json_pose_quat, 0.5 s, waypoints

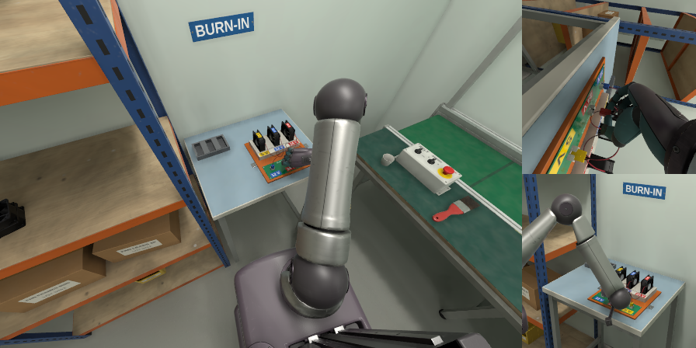R 542 -126 50, 83 20 -51, -20 98 6, 2, tips 18 34 106, 20 57 108, 6 45 62, -10 43 56, -22 42 51. Base. Camera 13 133 707, 57 -15 -80, -26 -97 0
{"arm": {"position": [0.542, -0.126, 0.050], "rotation": [0.487, -0.073, 0.867, 0.075], "gripper": 0.002, "thumb": [0.018, 0.034, 0.106], "index": [0.020, 0.057, 0.108], "middle": [0.006, 0.045, 0.062], "ring": [-0.010, 0.043, 0.056], "little": [-0.022, 0.042, 0.051]}, "base": [0.000, 0.000, 0.000]}

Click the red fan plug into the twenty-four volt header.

{"arm": {"position": [0.548, -0.125, 0.040], "rotation": [0.491, -0.079, 0.864, 0.074], "gripper": 0.000, "thumb": [0.019, 0.040, 0.104], "index": [0.020, 0.049, 0.104], "ring": [-0.011, 0.043, 0.056], "little": [-0.021, 0.041, 0.052]}}
